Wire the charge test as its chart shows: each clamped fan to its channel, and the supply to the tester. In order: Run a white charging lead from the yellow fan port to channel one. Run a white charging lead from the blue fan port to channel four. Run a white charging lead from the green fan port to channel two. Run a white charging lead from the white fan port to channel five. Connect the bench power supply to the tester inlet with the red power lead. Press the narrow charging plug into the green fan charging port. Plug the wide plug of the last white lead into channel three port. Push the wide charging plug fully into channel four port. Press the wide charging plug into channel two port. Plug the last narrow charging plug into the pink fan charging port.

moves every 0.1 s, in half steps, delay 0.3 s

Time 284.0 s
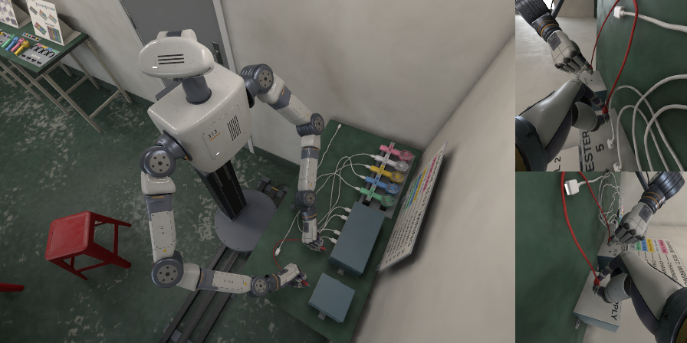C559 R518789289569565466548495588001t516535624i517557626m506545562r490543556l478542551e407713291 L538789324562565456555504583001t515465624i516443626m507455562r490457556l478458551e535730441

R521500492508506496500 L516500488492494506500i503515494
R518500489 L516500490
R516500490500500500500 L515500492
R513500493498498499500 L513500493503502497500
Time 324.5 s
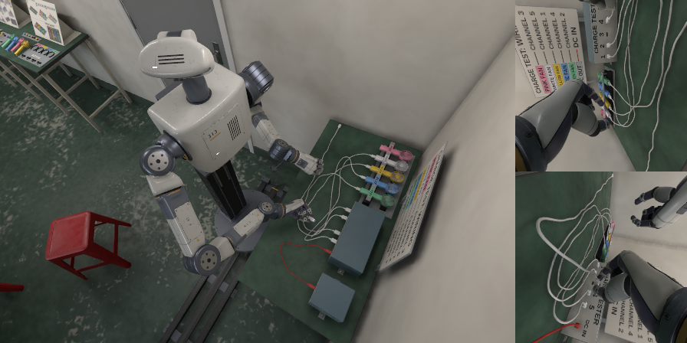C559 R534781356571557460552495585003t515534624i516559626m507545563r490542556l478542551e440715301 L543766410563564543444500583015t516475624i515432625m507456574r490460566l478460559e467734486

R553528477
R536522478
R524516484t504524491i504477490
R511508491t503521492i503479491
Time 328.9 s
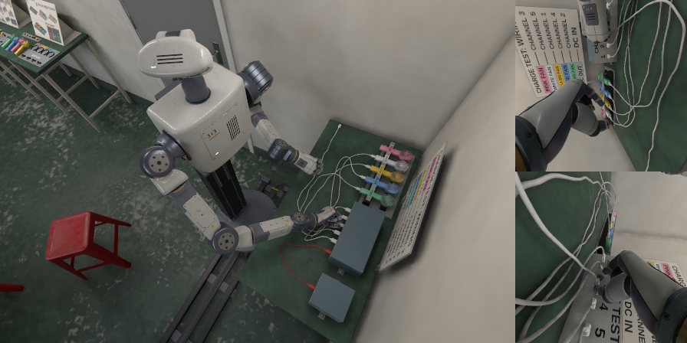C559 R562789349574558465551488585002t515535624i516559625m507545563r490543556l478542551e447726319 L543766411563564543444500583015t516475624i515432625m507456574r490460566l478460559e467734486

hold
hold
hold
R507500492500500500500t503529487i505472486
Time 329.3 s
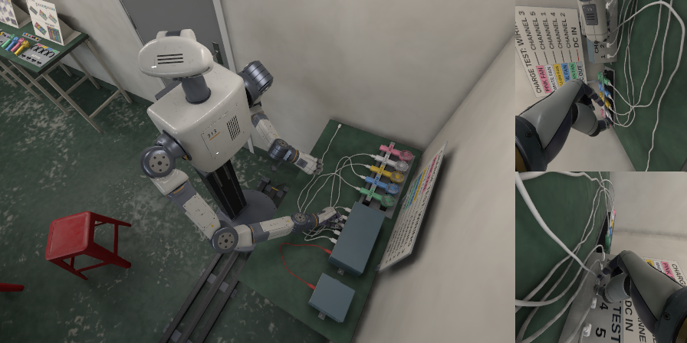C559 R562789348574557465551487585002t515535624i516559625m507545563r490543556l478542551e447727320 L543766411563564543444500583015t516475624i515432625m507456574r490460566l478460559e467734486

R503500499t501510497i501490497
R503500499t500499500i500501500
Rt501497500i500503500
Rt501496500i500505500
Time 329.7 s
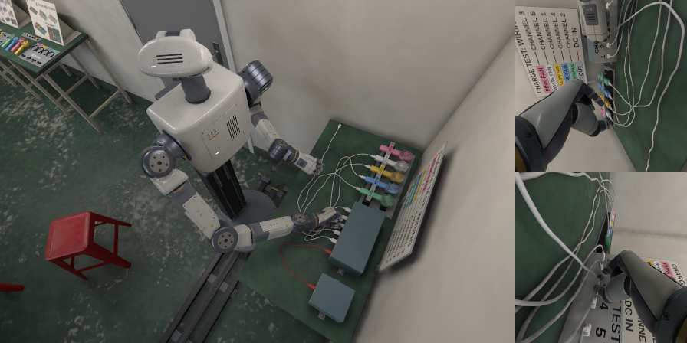C559 R562789348574557465550487585002t514535624i516559625m507545563r490543556l478542551e447727319 L543766411563564543444500583015t516475624i515432625m507456574r490460566l478460559e467734486

R500498500
R497488503i500502500
R492474504i500499500
R482460511t500499500i500499500m500499505r500499502l500499501
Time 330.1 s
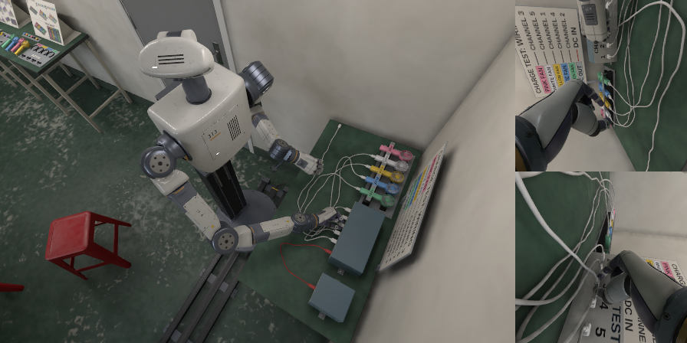C559 R563789348574557465551487585008t515531624i516563625m507545563r490543556l478542551e447726319 L543766410563564543444500583015t516475624i515432625m507456574r490460566l478460559e467734486

R467452517500498500500i499500500m500498507r500498506l501498505
R450446526500494500500m500499508r500499504l500498504
R444446526499490502500m499500504r501497504l501498506
R463446511501480509500m499501504r501498504
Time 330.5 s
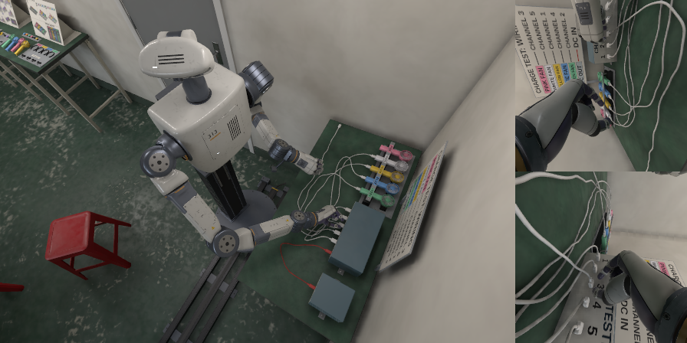C559 R561785349574557465551487585009t515530624i516564626m507545564r490543556l478542551e448721313 L543766410563564543444500583015t516475624i515432625m507456574r490460566l478460559e467734486

R491450489503472516500m500500502l501500504
R515454471504466520500m500500502r500500502l500500502
R523460467503466518500m500500502r499500502
R528460463501464511500r499501501
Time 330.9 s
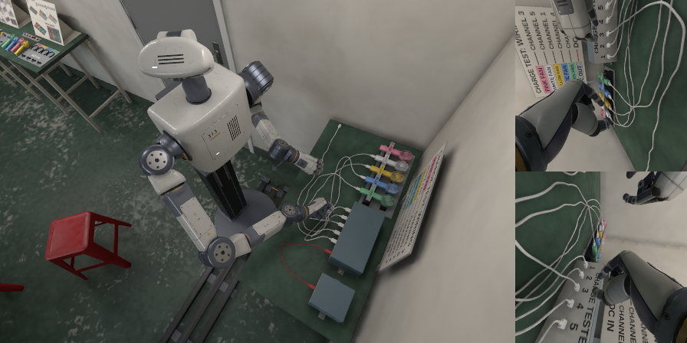C559 R551772353575560472542489590010t515529624i515564626m506544572r491539563l479539558e449705298 L543766410563564543444500583015t516475624i515432625m507456574r490460566l478460559e467734486

R528462463497464501500r500501501
R528466463495468490500r500501501
R525474466493472481500
R522482469496476480500
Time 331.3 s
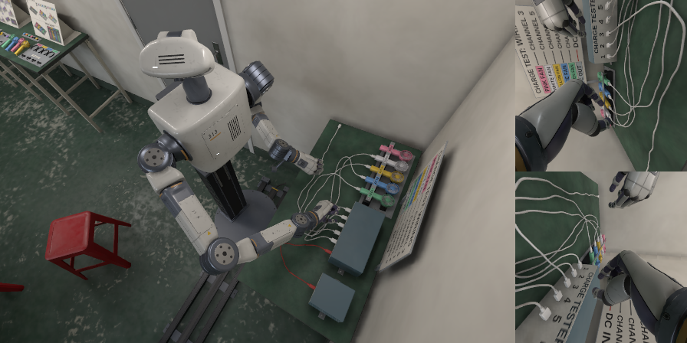C559 R555766348573567489524491597010t515529624i515564626m506543574r490539565l478539559e454693295 L543766410563564543444500583015t516475624i515432625m507456574r490460566l478460559e467734486

R522484469496478480500
R521492473498480485500
R522502477499482491500
R518514483499488496500
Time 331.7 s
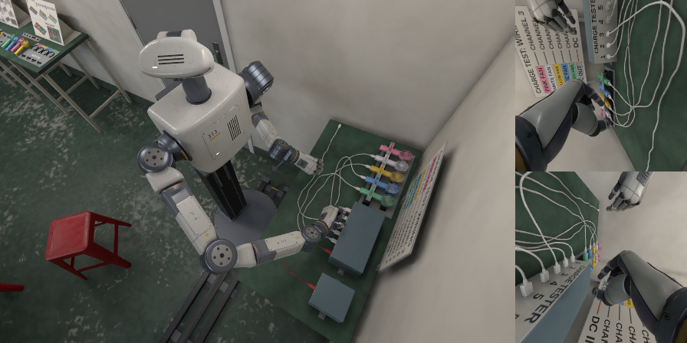C559 R560760342581559502502493600010t515529624i515564626m506543574r490540566l478539559e452696295 L543766410563564543444500583015t516475624i515432625m507456574r490460566l478460559e467734486

R514522488
R508518496
hold
R500500500
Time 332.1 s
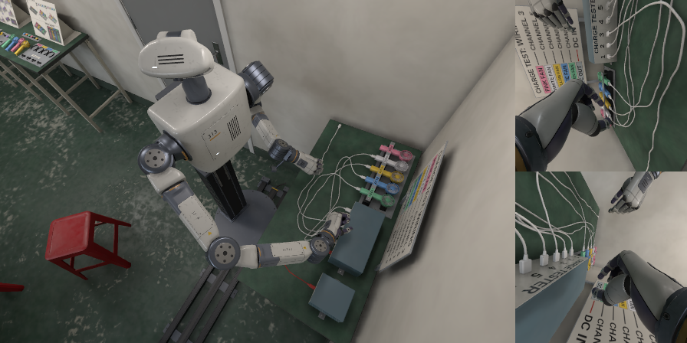C559 R565759337584553512489495599010t515529624i515564626m506543574r490540566l478539559e455700300 L543766410563564543444500583015t516475624i515432625m507456574r490460566l478460559e467734486

hold
hold
hold
R497502501500504500500
R492502504499510502500
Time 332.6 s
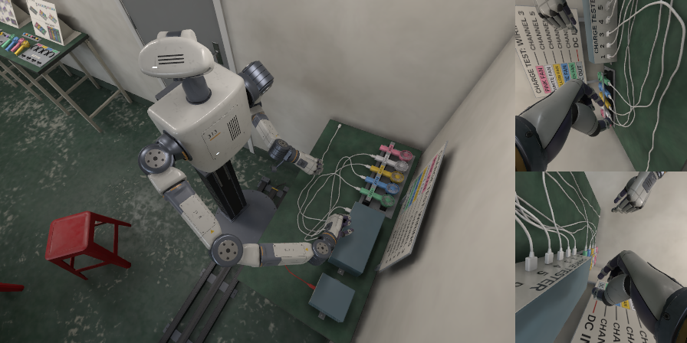C559 R565762337584553512489495599010t515529624i515564626m506543574r490540566l478539559e456702302 L543766410563564543444500583015t516475624i515432625m507456574r490460566l478460559e467734486

R485504508499518502500
R480504510499522502500
R475508513499528502500
R472510516499532502500
R471512518501536503500
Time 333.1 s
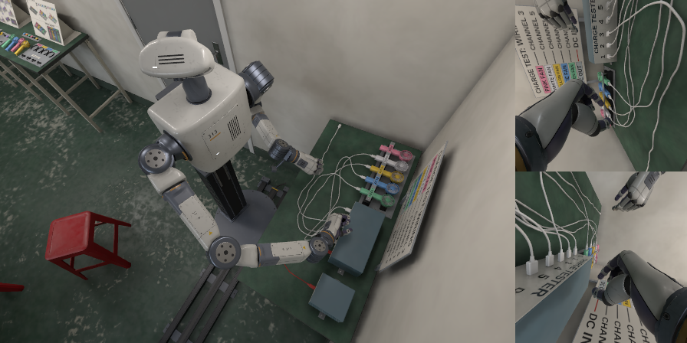C559 R564762338584553506496495600010t515529624i515564626m506543574r490540566l478539559e453702300 L543766410563564543444500583015t516475624i515432625m507456574r490460566l478460559e467734486

R471514518501538504500
R472518516501538504500
R474524515501536503500
R482548509501532503500
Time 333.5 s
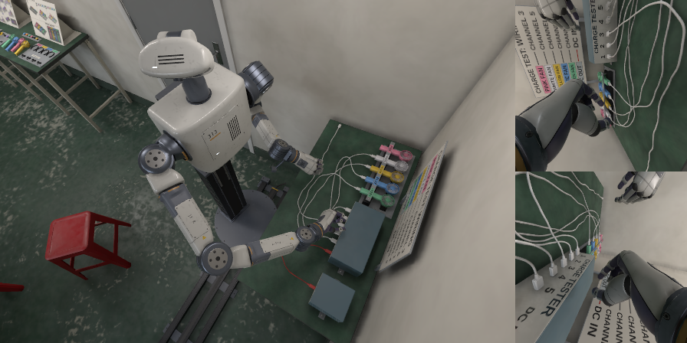C559 R559764340583555488517495598010t515529624i515564626m506543574r490540566l478539559e447702295 L543766410563564543444500583015t516475624i515432625m507456574r490460566l478460559e467734486

R494566505501526503500e496554534
R505576497e494564544
R510572495e489564547
R510562495e486558544
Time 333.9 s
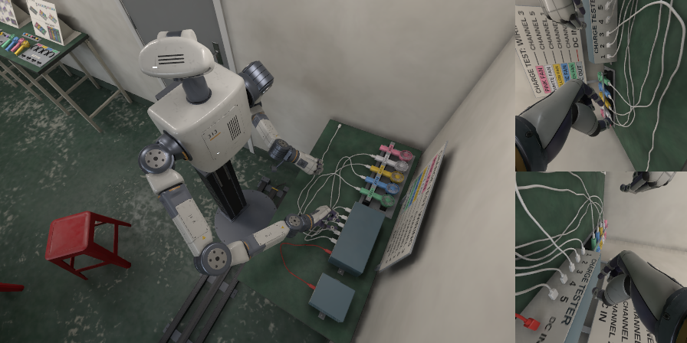C559 R553770342576557469542495591010t515529624i515564626m506543574r490540566l478539559e446704296 L543766410563564543444500583015t516475624i515432625m507456574r490460566l478460559e467734486

R506550495e487550540
R503534497e490536531
R501524496e493524523
R503512499
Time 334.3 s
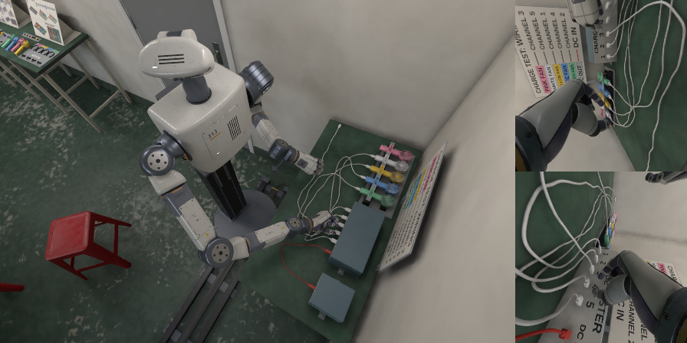C559 R555784341573558464547495588010t515529624i515564626m506543574r490540566l478539559e444716305 L543766410563564543444500583015t516475624i515432625m507456574r490460566l478460559e467734486

R502504501500502500500
hold
hold
hold
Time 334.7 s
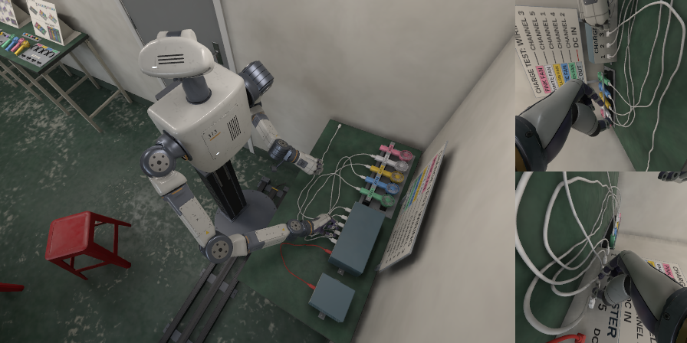C559 R555790340573558464547495588010t515529624i515564626m506543574r490540566l478539559e443722310 L543766410563564543444500583015t516475624i515432625m507456574r490460566l478460559e467734486

hold
Rt500505500i500495500
hold
Rt500505500i501494500
Rt500501500i500497500
Rt501512496i502487495m500500499r500500499l501500499
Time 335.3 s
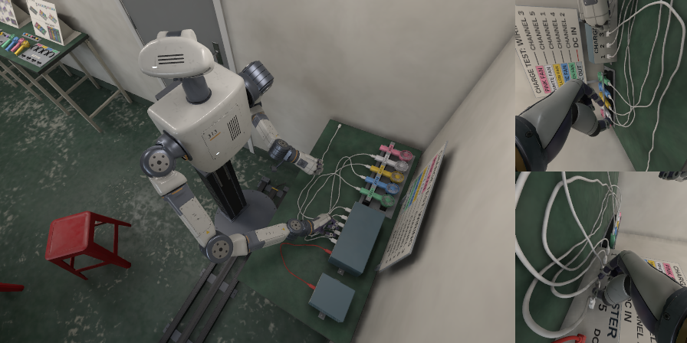C559 R555790340573558464548495588009t515530624i515564626m506543574r490540566l478539559e443722310 L543766410563564543444500583015t516475624i515432625m507456574r490460566l478460559e467734486

Rt503525490i505476489m500500497r500500497l501500497
Rt504533484i506468483
Rt504532485i506469484m500500497r500500497l501500497
Rt504532485m500500497r500500497l501501497
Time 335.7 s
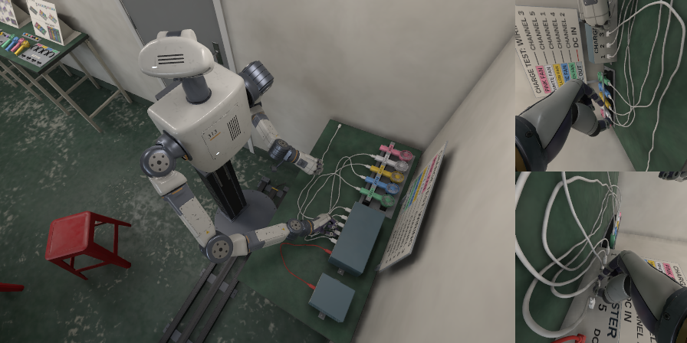C559 R556790340573558463548495588003t515533624i516559625m506544573r490540565l479539558e443722310 L543766410563564543444500583015t516475624i515432625m507456574r490460566l478460559e467734486

Rm500500497
Rm500500497r500500497l500500498
Rm500500497r500501497l500500498
hold
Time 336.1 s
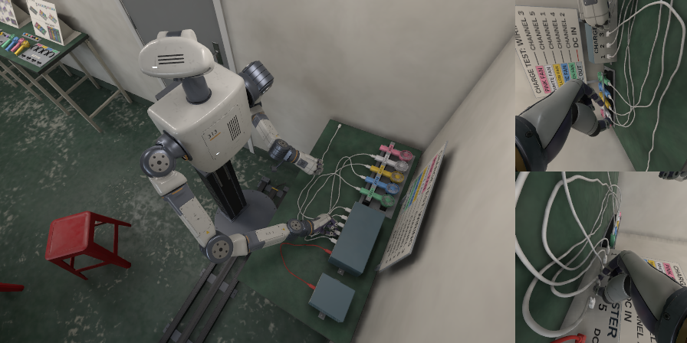C559 R556790340573558463548495588002t515534624i516559625m506544570r490540561l479539555e443722310 L543766410563564543444500583015t516475624i515432625m507456574r490460566l478460559e467734486

Rm500500497r500501498l500501498
R497500503
Rm500500497r500501498l500501499
hold
hold
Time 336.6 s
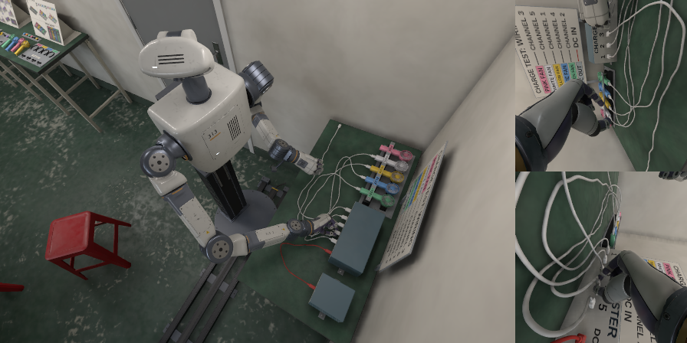C559 R556790340573558463548495588002t515534624i516559625m506544565r490541558l479540552e443722310 L543766410563564543444500583015t516475624i515432625m507456574r490460566l478460559e467734486

R499500502t505535482i506465480m500501499r499501499l500501499
R500500500t506536482i507465480
R503500497
R506500495r500501500
R509500492
R512500489
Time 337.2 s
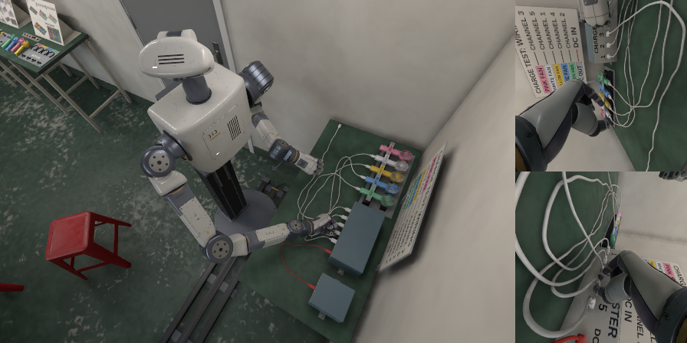C559 R556790340573558463548495588002t515535624i516559625m507545563r490542556l478542551e443722310 L543766410563564543444500583015t516475624i515432625m507456574r490460566l478460559e467734486

R514500488
R515500486
hold
hold
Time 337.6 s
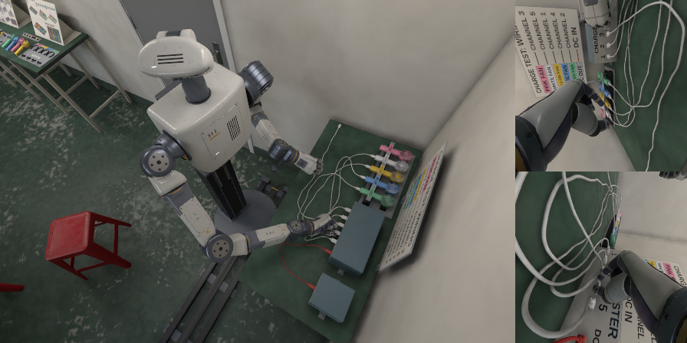C559 R556790340573558464547495588002t517535624i516559625m507545563r490543556l478542550e444722311 L543766411563564543444500583015t516475624i515432625m507456574r490460566l478460559e467734486

hold
R506500494t502528488i506472487
R500500500500500500500t500510497i501490497
R500500500t500499500i500501500
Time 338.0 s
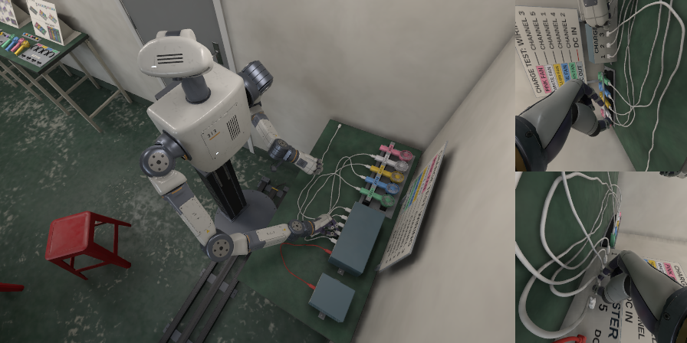C559 R557790340573558464547495588002t517535624i516559625m507545563r490543556l478542550e444722311 L543766411563564543444500583015t516475624i515432625m507456574r490460566l478460559e467734486

R500500500t501497500i500503500
Rt501496500i500504500
R500496500
R497486501t500497500m500500501r500499501l500500501
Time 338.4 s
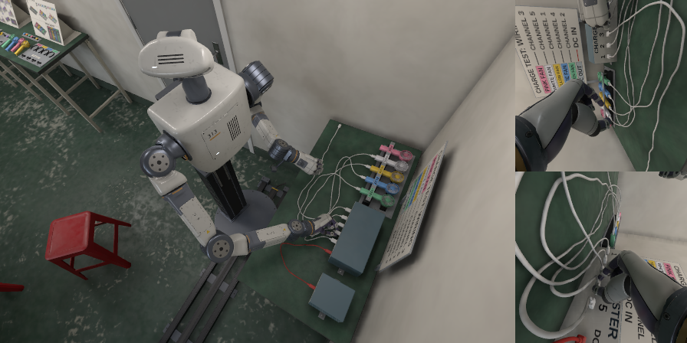C559 R556790340573558464547495588005t517533624i516560626m507545563r490543556l478542550e443722310 L543766410563564543444500583015t516475624i515432625m507456574r490460566l478460559e467734486

R496474505t499499500m500499505r500498503l500499503
R501462517t498499500i499501500m500499504r500499503l501497504
R508456536t498500500m500499507r500499506l500499504
R523466560l500499502
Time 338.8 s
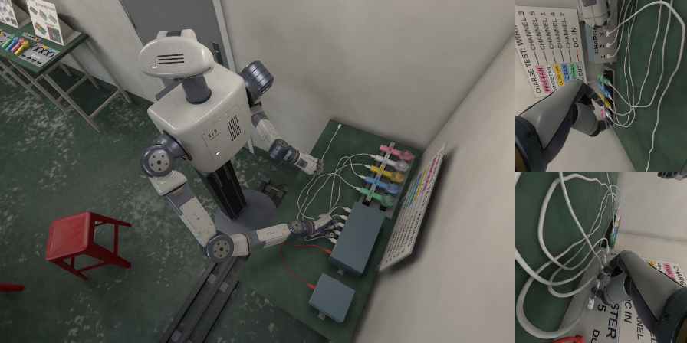C559 R556789341573558464547495588010t517529624i516564626m507545563r490543556l478542551e444721309 L543766410563564543444500583015t516475624i515432625m507456574r490460566l478460559e467734486

R535482574m500501504r500500502l500500502
R541504569498500499500m500500502r500500502
R538520552m500500502r500500502l501500502
R525534527m499500502
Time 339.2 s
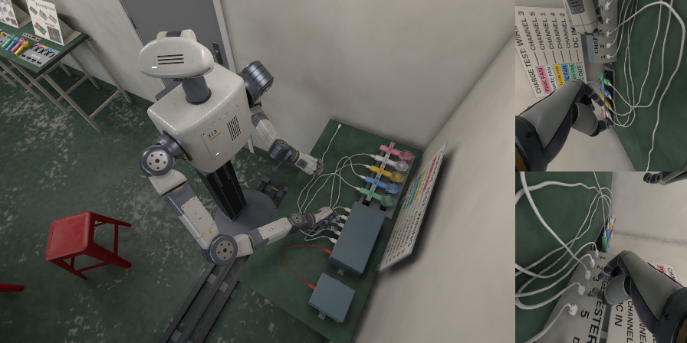C559 R558781347573558464547494588010t515529624i515565626m507543570r490541562l478540555e450714306 L543766410563564543444500583015t516475624i515432625m507456574r490460566l478460559e467734486

R512538508m499500502r500500502l501500502
R503536497l500500502
R500524500m500500501r500499501
R500512500
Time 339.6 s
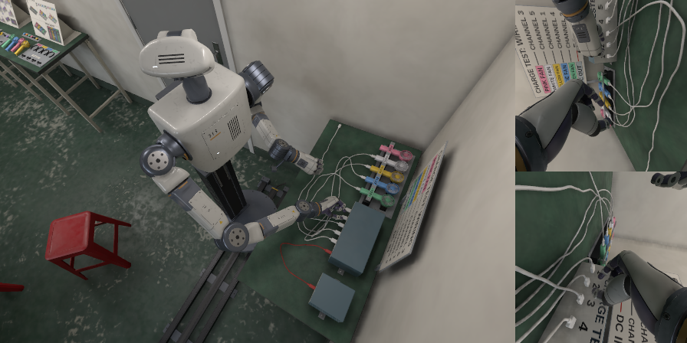C559 R565784358573558464547495588010t515529624i515565626m507543572r490541564l479539557e457717317 L543766411563564543444500583015t516475624i515432625m507456574r490460566l478460559e467734486

hold
hold
hold
Rt500504500i501494500
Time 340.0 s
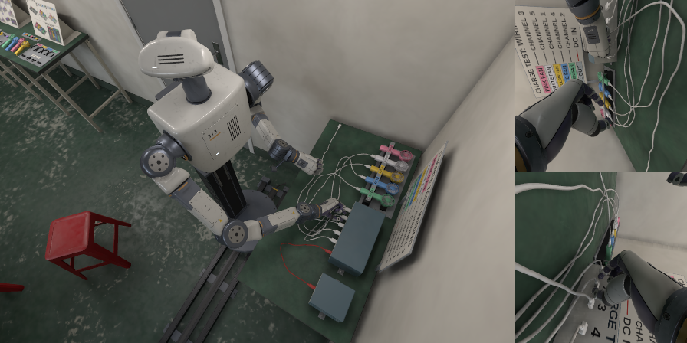C559 R566789358573558464547495588010t515529624i515565626m506543574r490540566l478539559e455722322 L543766410563564543444500583015t516475624i515432625m507456574r490460566l478460559e467734486

hold
Rt500504500i501493500
Rt499499500i500495500
Rt501511496i502487495m500500499r500500499l501500499
Rt502524491i504476489m500500497r500500497l501500498
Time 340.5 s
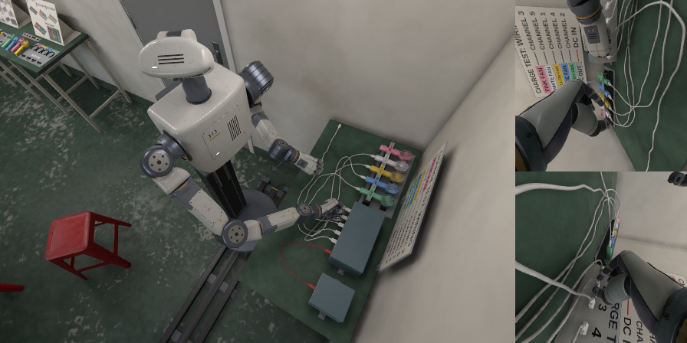C559 R566789358573557464547495588006t515531624i516560626m506543574r490540566l478539559e455722322 L543766410563564543444500583015t516475624i515432625m507456574r490460566l478460559e467734486

Rt504534485i506469483l501500497
Ri505470484m500500497r500500497
Ri504470483m500500497r500500497l500500498
Rm500500497r500500497l500500498
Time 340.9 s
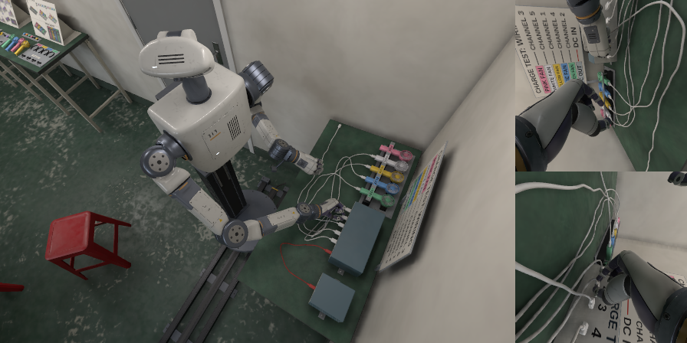C559 R566789358573557464547495588003t515532624i518557625m506544572r490540564l479539558e455722322 L543766410563564543444500583015t516475624i515432625m507456574r490460566l478460559e467734486

Rt505532485m500500497r500500497l500501498
hold
Ri506470484m500500497r500501497l500501498
Rt506534484i507467482m500500497l500501498
R501500498t506536482i507466480m500500497l500501498
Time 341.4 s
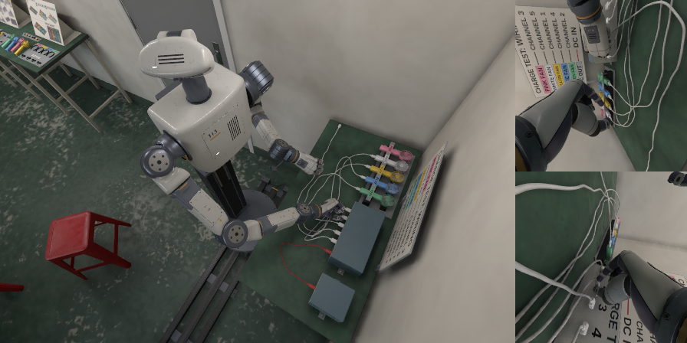C559 R566790358573558464547495588003t515533624i516557625m506544568r490540560l479540554e455722322 L543766410563564543444500583015t516475624i515432625m507456574r490460566l478460559e467734486

Ri507465480m500501498r500501499l500501498
R504500495m500501498
R509500492
R509502490t506536482r499501499
R512502487
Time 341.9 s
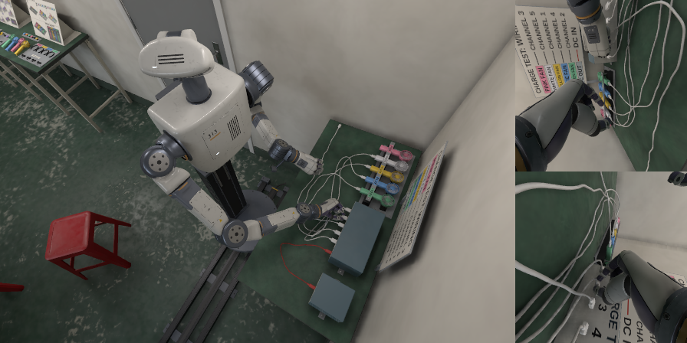C559 R566789358573558464547495588003t515533624i516557625m506545564r490541557l478542551e455722322 L543766410563564543444500583015t516475624i515432625m507456574r490460566l478460559e467734486

R515502486
R516502484
R516502484
R514502483
